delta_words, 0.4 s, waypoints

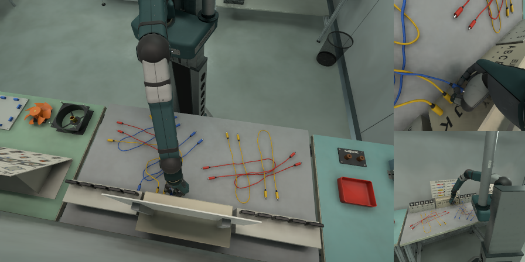R -123 896 141, -57 77 -30, 82 54 -19, 2, tips 19 33 107, 19 56 108, 7 45 62. Base. Camera 943, -1 90 44, 100 1 0

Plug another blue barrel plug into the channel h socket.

R near 1 tipaway 0 close 2t500509496i501492496m500499500 B500500500
